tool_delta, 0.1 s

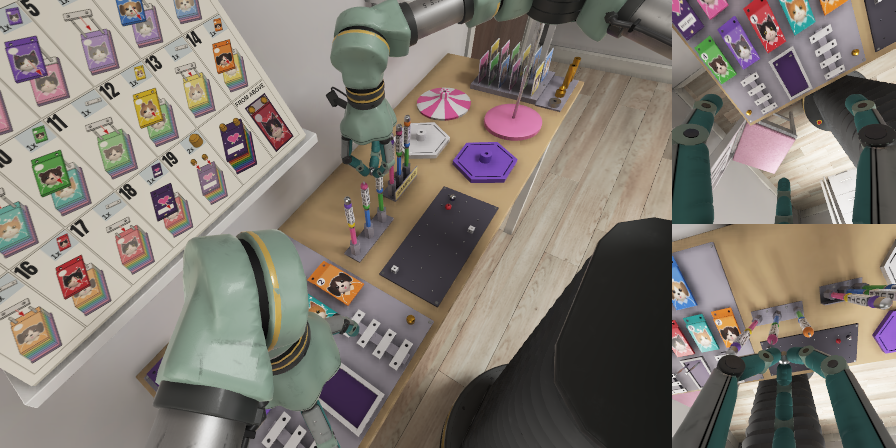R 1 488 507, 0 100 0, 98 0 19, 9, tips 0 -13 147, 11 6 147, -11 6 147. L -91 443 109, 0 100 0, 60 0 80, 142, tips 0 82 147, 71 -41 147, -71 -41 147. Camera 699, -11 79 61, 99 14 0

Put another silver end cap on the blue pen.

R498480497500501479491t500505498i494497497m505496497 L500500500
